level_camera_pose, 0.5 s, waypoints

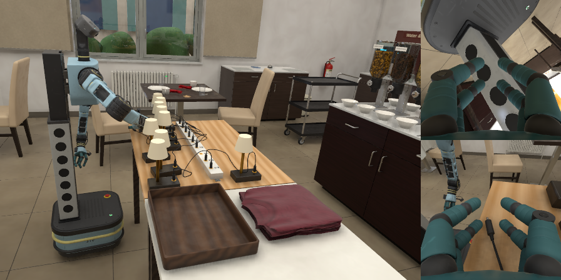R -435 616 1812, -47 32 82, 87 0 49, 26, tips 18 -21 131, 19 21 131, -19 21 131, -19 -21 131. L -861 992 1937, 21 63 -75, 82 -53 -23, 17, tips 19 17 131, 19 -17 131, -19 -16 131, -19 17 131. Base. Camera 1465, 2 36 93, 100 -7 0
R391654703453532582587500549026t500500500i500500500m500500500r500500500 L285748734521563425582447477017t500500500i500500500m500500500r500500500 B500500500

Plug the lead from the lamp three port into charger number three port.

R391660703453532582587500550026i500501500m500501500 L285748734520563425582447477018t500500499i500499499 B500499500
